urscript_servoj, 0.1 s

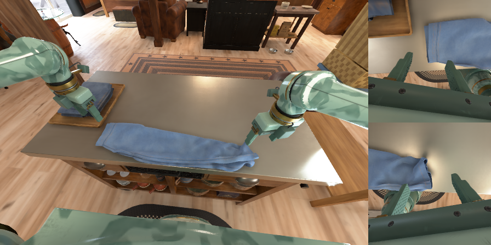R joints 78 55 -76 123 120 -116 89, 391 -229 1016, 1 1 -100, 28 -96 -1, 81. L joints 94 73 -89 112 124 -109 57, 417 377 1045, 1 1 -100, -30 -95 -1, 64. Torso joints 370. Base. Head 6 52. Camera 130 8 1406, 62 6 -78, 10 -100 0
servoj([1.3653, 0.9671, -1.3242, 2.1553, 2.0988, -2.0254, 1.5558]) # right
rq_move(67) # right
servoj([1.6427, 1.2819, -1.5512, 1.9594, 2.1594, -1.9020, 0.9879]) # left
rq_move(107) # left
set_torso([0.370])
set_base([0.000, 0.000, 0.0000])
set_head([0.0985, 0.8997])

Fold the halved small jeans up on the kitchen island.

servoj([1.3783, 0.9726, -1.3573, 2.1816, 2.0790, -1.9983, 1.7241]) # right
rq_move(71) # right
servoj([1.6471, 1.2950, -1.5628, 1.9550, 2.1660, -1.8937, 1.1233]) # left
rq_move(100) # left
set_base([0.000, 0.000, -0.0001])
